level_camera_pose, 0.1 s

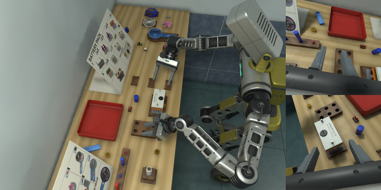R 86 1086 837, -31 70 -65, -91 -1 42, 72. L -1 1060 534, -74 64 19, 24 0 97, 35. Base. Camera 1224, -1 83 56, 100 1 0
R522772459469570435409499542072 L500765384426564519524500597035 B500500500

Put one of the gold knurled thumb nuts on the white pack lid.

R525770472459568439417500555072 L490770380427568506508500600035
